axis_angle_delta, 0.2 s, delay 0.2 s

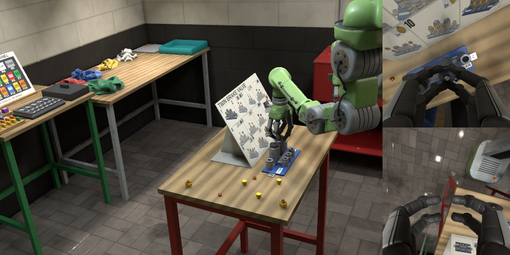R 266 -491 127, 0 0 -100, -29 96 0, 16, tips 19 -16 131, 18 16 131, -18 16 131, -18 -17 131. L 414 -114 97, 0 0 -100, -46 -89 0, 8, tips 22 10 144, 18 -14 145, -18 -2 142, -18 8 144. Base. Camera -116 1402 882, 49 -77 -41, -86 -50 -9

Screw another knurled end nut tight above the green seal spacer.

right position: 0.0 0.0 0.0; thumb: 0.0 0.0 0.0; index: 0.0 0.0 0.0; middle: 0.0 0.1 0.0; ring: 0.0 0.0 0.0
left position: 0.0 0.0 0.0; rotation: 0.17 0.18 -0.97 0.4; gripper: 3.2; thumb: -0.4 1.5 0.3; index: 0.0 -0.9 0.1; middle: 0.0 -2.4 0.5; ring: 0.0 1.8 0.3
base: 0.0 0.0 0.0
